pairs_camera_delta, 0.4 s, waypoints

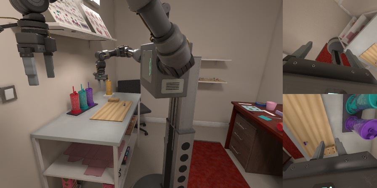R -374 -68 1345, -2 96 29, -98 -7 18, 36. L -301 -52 433, -2 96 29, -22 -28 93, 110. Base. Camera 1380, 2 -96 -28

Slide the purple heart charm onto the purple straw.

R: position x=+133 y=+87 z=+52 rotation rx=+0.1 ry=-3.4 rz=-1.2 | L: position x=+0 y=+0 z=+0 rotation rx=+0.0 ry=+0.0 rz=+0.0 | base forward=+0 left=+0 turn_left=+0.0
